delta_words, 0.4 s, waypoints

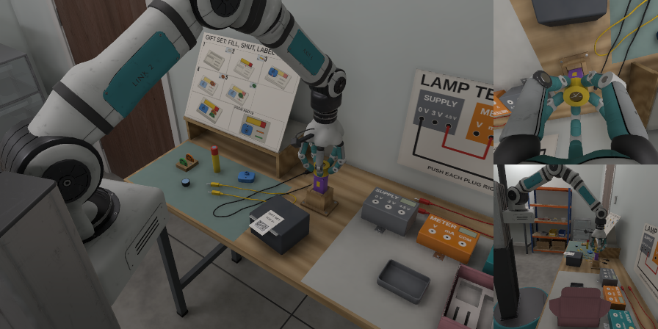R 166 658 869, 0 100 0, 31 0 95, 39, tips 0 -27 147, 26 -8 147, 16 23 147, -16 22 147, -25 -8 147. Camera 1601, -4 59 80, 100 6 0

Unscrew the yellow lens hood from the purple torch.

R right 0 ccw 3 close 18t500515494i479506490m488483490r512483490l519506489
